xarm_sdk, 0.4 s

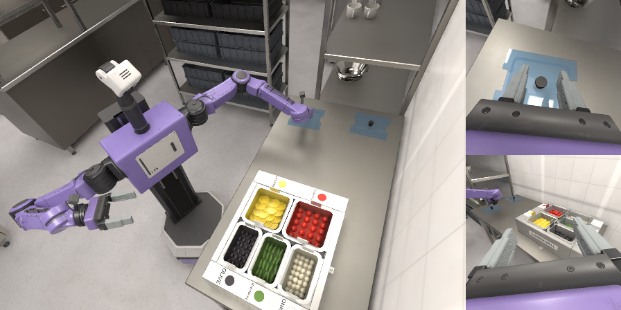R 364 -213 380, 50 85 -16, 86 -48 19, 94. L 317 755 73, -33 74 -59, 91 41 0, 48. Base. Camera 946 -162 1072, -54 34 -77, 67 73 -15
right.set_servo_cartesian([363.9, -213.2, 380.3, 130.7, -75.9, 109.5])
right.set_gripper_position(850)
left.set_servo_cartesian([317.1, 755.4, 73.3, 179.5, -54.0, 114.7])
left.set_gripper_position(436)
base.move(0.0, 0.0, 0.0)

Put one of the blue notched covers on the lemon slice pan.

right.set_servo_cartesian([363.9, -213.1, 380.3, 130.6, -75.9, 109.6])
left.set_servo_cartesian([315.1, 763.8, 50.5, 179.4, -54.0, 114.6])
base.move(0.2, 0.0, 0.0)
